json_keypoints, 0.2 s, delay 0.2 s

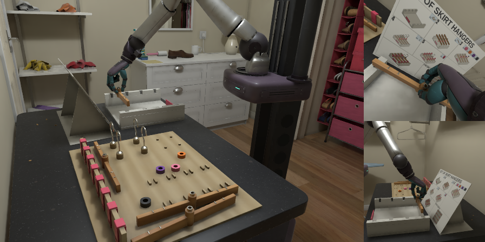R 587 -271 878, -7 0 -100, 98 16 -7, 14, tips 15 32 124, 24 61 125, 6 61 125, -10 38 61, -22 41 52. Base. Camera 649 987 1223, -27 -89 -37, -96 27 3
{"arm": {"points": [595.2, -270.3, 997.6, 569.9, -273.6, 879.1, 603.8, -268.1, 876.7], "thumb": [15.2, 31.5, 124.0], "index": [24.1, 60.6, 125.4], "middle": [6.4, 61.4, 124.8], "ring": [-9.6, 38.1, 61.0], "little": [-21.6, 40.7, 52.0]}, "base": [0.0, 0.0, 0.000]}

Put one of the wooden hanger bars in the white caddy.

{"arm": {"points": [598.1, -269.2, 985.8, 580.5, -271.7, 866.7, 600.4, -268.5, 865.4], "thumb": [16.2, 41.6, 121.0], "index": [23.1, 55.6, 123.9], "middle": [6.2, 56.4, 122.7], "ring": [-9.7, 38.0, 61.0], "little": [-21.3, 40.8, 52.4]}, "base": [0.1, 0.1, 0.000]}
